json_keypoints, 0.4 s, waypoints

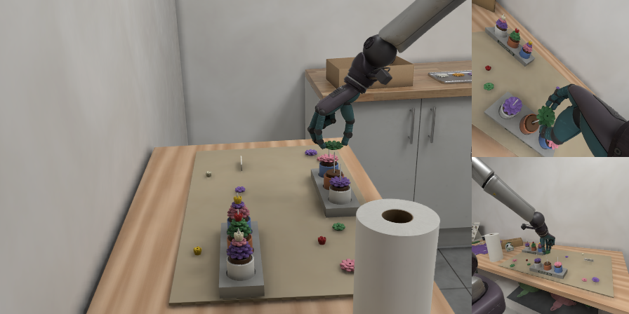R 485 -39 152, 0 0 -100, 98 18 0, 40, tips 15 18 124, 24 73 125, 6 73 125, -10 42 56, -22 42 51. Base. Camera 623 1150 575, 8 -93 -36, -100 -6 -5
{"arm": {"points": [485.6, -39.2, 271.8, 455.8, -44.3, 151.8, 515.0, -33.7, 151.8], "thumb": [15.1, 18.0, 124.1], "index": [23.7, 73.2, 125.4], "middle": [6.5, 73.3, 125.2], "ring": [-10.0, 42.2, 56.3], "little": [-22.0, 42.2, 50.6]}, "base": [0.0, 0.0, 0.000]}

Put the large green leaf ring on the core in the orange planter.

{"arm": {"points": [481.9, -40.5, 262.1, 459.2, -44.5, 142.2, 503.7, -36.3, 142.1], "thumb": [16.2, 28.9, 122.6], "index": [22.8, 67.4, 124.4], "middle": [6.4, 68.7, 124.0], "ring": [-10.5, 41.5, 57.0], "little": [-21.6, 42.2, 50.4]}, "base": [-0.2, 0.0, 0.000]}
